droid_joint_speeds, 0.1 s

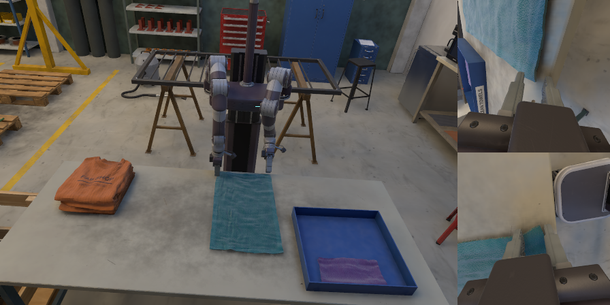R joints -8 53 47 79 0 1 98, 375 -143 839, 0 0 -100, -100 0 0, 33. L joints -18 70 58 89 13 -86 -80, 344 151 848, 77 -1 -64, -64 1 -77, 30. Torso joints 876. Base. Camera 1729 -78 1952, -81 0 -58, -4 100 5

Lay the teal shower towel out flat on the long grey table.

[0.01, -0.18, 0.00, 0.13, 0.01, 0.04, -0.01, 0.65, -0.05, 0.02, 0.05, 0.01, 0.04, -0.07, 0.05, 0.65, 0.000, 0.000, 0.000, 0.00]
